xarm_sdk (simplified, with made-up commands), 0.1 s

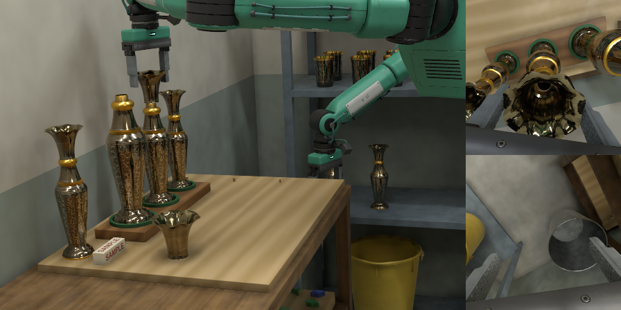R 561 -126 746, 0 0 -100, 0 100 0, 110. L 630 465 1164, 0 1 -100, 3 100 1, 82. Base. Camera -692 1599 1394, 67 -71 -24, -74 -67 -6
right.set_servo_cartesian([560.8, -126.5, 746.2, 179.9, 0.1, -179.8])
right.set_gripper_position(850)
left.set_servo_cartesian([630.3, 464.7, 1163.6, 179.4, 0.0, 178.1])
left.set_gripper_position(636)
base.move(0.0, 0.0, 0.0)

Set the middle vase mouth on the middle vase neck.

right.set_servo_cartesian([560.7, -126.7, 746.3, 179.9, 0.0, -179.8])
left.set_servo_cartesian([630.8, 465.5, 1158.1, 179.4, 0.0, 178.1])
left.set_gripper_position(559)
base.move(0.0, -0.2, 0.0)
